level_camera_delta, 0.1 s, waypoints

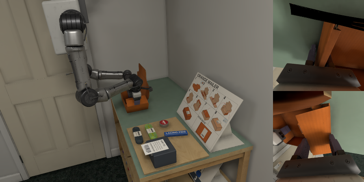R -70 627 1245, -8 93 36, 21 37 -90, 60. L -126 704 1488, 0 100 4, 22 4 -97, 19. Base. Camera 727, -4 41 91, 99 10 0

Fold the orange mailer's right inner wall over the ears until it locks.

R501498492497500500524 L497509500500500501500 B501500500
